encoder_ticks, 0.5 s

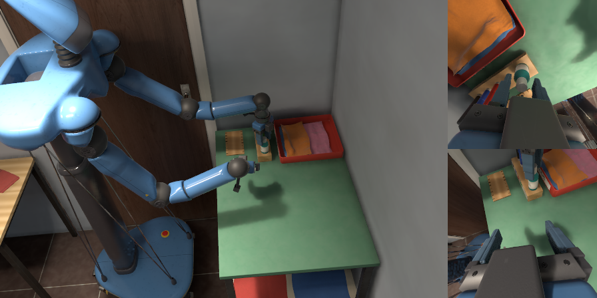R joints -6 20 89 43 -92 -64, 581 -9 928, 13 70 -71, 98 -19 0, 94. L joints -3 44 55 0 -99 -42, 677 178 895, 0 -1 -100, -71 -70 0, 46. Torso joints 677. Base. Camera 582 -1229 2217, -5 72 -69, 99 -4 -11
1977,2281,3061,2533,999,1317,94,2009,2546,2678,2052,922,1572,46,677,0,0,2048

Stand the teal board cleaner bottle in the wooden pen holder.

1977,2280,3062,2533,999,1317,94,2020,2520,2813,2083,850,1576,54,677,0,0,2048
